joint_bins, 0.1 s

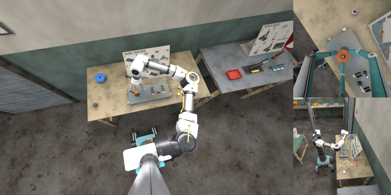R joints 93 32 -80 93 -85 94 -55, 518 -19 126, -6 13 -99, 45 -88 -15, 44, tips 0 -25 199, 25 15 199, -26 16 199. Torso joints 276. Base. Camera 120 -20 975, 35 -8 -93, -24 -97 0

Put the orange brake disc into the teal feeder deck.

132 123 124 129 123 132 134 42 128 128 128 128 128 128 128 128 128 128 128 128 128
